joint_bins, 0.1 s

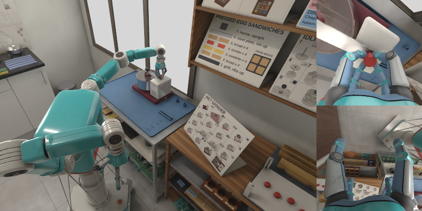R joints 12 147 8 108 -31 87 110, 315 -366 337, 0 0 -100, 0 100 0, 126, tips 0 -73 123, 72 0 123, 0 72 123, -72 0 123. L joints 96 77 -84 54 -77 98 22, 525 554 216, 1 0 -100, 91 41 1, 23, tips 0 19 123, 17 0 123, 0 -17 123, -19 0 123. Torso joints 359. Base. Camera 443 -835 1035, 4 78 -63, 100 -5 0

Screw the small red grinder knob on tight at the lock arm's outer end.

128 128 128 128 128 128 128 255 128 128 128 128 128 128 128 128 128 128 128 128 127 127 131 128 126 129 86 16 128 127 128 127 128 127 128 129 127 129 128 127 128 128 128 128
